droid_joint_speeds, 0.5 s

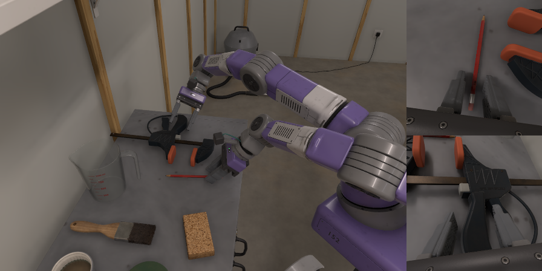R joints 77 55 -23 43 62 91 24, 229 -707 35, 69 29 -66, 64 -67 37, 56. L joints -57 88 35 64 84 -53 90, 272 -461 18, 51 -39 -76, -61 -79 0, 30. Torso joints 249. Camera 631 32 685, -43 -63 -65, -82 57 -2

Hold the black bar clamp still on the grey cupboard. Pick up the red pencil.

[0.00, 0.00, 0.00, 0.00, 0.00, 0.00, 0.00, 0.83, 0.00, 0.01, 0.00, 0.00, 0.00, 0.00, 0.00, 1.00, 0.000]
